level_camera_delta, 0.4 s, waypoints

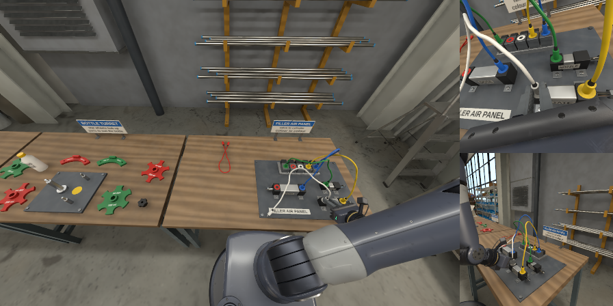R 467 706 299, -18 55 81, 97 -1 22, 13. Base. Head 4 50. Camera 768, 0 76 64, 100 0 0

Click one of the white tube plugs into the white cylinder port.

R499515500496500500487 B500500500
